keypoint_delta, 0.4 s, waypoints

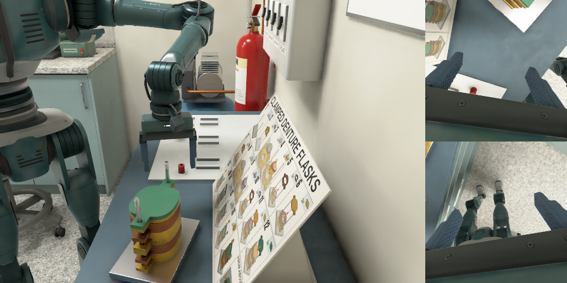R -447 122 488, 0 100 0, -76 0 -65, 110. L -102 391 696, 0 100 -2, -99 0 -16, 96. Base. Camera 1347, 0 43 90, 100 0 0

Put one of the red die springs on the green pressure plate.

R500500500 L512546647517499463481501539 B500500500
